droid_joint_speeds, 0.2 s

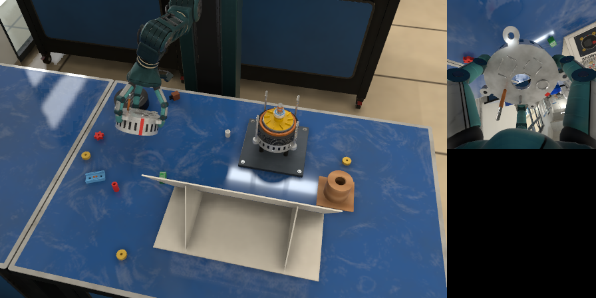R joints -1 5 109 -25 -111 -31, 489 -48 127, 61 -7 -79, 69 53 49, 113, tips 0 -66 154, 56 33 153, -55 32 153. Torso joints 776. Base. Camera 1214 387 981, -61 -16 -78, -24 97 -1

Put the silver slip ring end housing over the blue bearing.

[-0.34, 0.07, 0.08, -0.62, -0.04, -1.11, 0.33, 0.000, 0.000, 0.000, 0.000, 0.000, 0.000, 0.000, 0.000, 0.000, 0.000, 0.000, 0.000, 0.00]
